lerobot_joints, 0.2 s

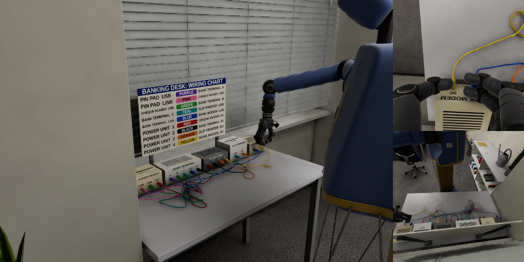R joints 95 86 -110 98 -72 -3 36, 577 -745 70, 6 -1 -100, 40 92 1, 20, tips 0 -22 159, 15 20 160, -15 21 160. Torso joints 745. Camera 118 1081 721, 44 -85 -29, -89 -45 -2
{"j1.pos": 94.7, "j2.pos": 85.8, "j3.pos": -109.6, "j4.pos": 98.2, "j5.pos": -72.2, "j6.pos": -3.5, "j7.pos": 35.6, "grip.pos": 13, "thumb_x.pos": 0.0, "thumb_y.pos": -21.9, "thumb_z.pos": 158.8, "index_x.pos": 15.2, "index_y.pos": 19.8, "index_z.pos": 159.7, "middle_x.pos": -15.2, "middle_y.pos": 20.7, "middle_z.pos": 159.8, "t1.pos": 744.6}

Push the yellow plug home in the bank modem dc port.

{"j1.pos": 93.8, "j2.pos": 85.2, "j3.pos": -109.8, "j4.pos": 96.2, "j5.pos": -71.2, "j6.pos": -3.4, "j7.pos": 34.8, "grip.pos": 13, "thumb_x.pos": 0.0, "thumb_y.pos": -21.8, "thumb_z.pos": 158.8, "index_x.pos": 15.2, "index_y.pos": 19.4, "index_z.pos": 159.3, "middle_x.pos": -15.2, "middle_y.pos": 20.5, "middle_z.pos": 159.8, "t1.pos": 744.6}
